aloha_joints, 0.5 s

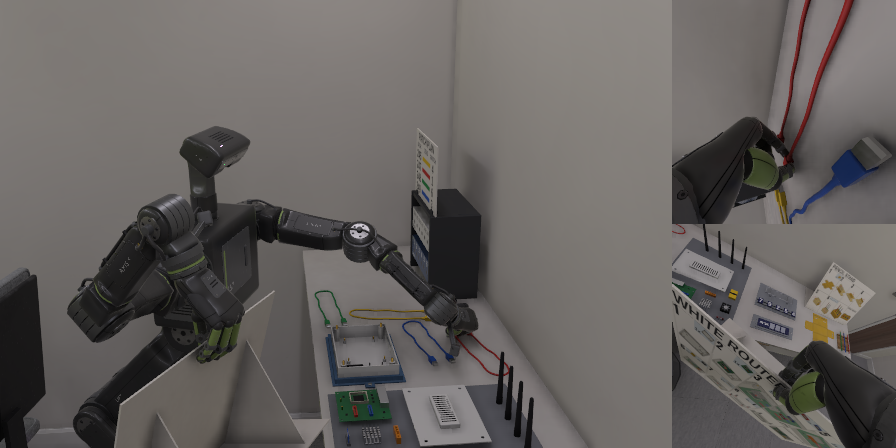R joints 159 77 -114 66 90 -115 -13, 321 -591 374, -27 1 -96, 96 0 -27, 0, tips 16 36 124, 20 49 125, 5 48 123, -12 46 121, -28 48 109. L joints 85 4 -120 41 60 -91 60, 615 251 13, -38 60 -70, -85 -53 1, 1, tips 15 -36 124, 16 -60 125, 6 -44 69, -10 -40 60, -21 -40 54. Torso joints 348. Base. Camera 789 -1472 905, -27 91 -32, 96 28 -2
[1.491, 0.071, -2.098, 0.708, 1.048, -1.594, 1.049, 0.01, 0.015, -0.036, 0.124, 0.016, -0.060, 0.125, 0.006, -0.044, 0.069, -0.010, -0.040, 0.060, -0.021, -0.040, 0.054, 2.772, 1.348, -1.984, 1.158, 1.568, -2.007, -0.222, 0.00, 0.016, 0.036, 0.124, 0.020, 0.049, 0.125, 0.005, 0.048, 0.123, -0.012, 0.046, 0.121, -0.028, 0.048, 0.109, 0.348, 0.000, 0.000, 0.000]

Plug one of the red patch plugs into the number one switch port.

[1.511, 0.085, -2.091, 0.738, 1.049, -1.609, 1.049, 0.00, 0.016, -0.048, 0.120, 0.018, -0.047, 0.121, 0.006, -0.044, 0.063, -0.010, -0.042, 0.057, -0.021, -0.041, 0.051, 2.772, 1.345, -1.983, 1.156, 1.568, -2.009, -0.223, 0.00, 0.014, 0.061, 0.113, 0.019, 0.030, 0.116, 0.005, 0.045, 0.122, -0.012, 0.044, 0.120, -0.028, 0.048, 0.109, 0.348, 0.000, 0.000, 0.000]
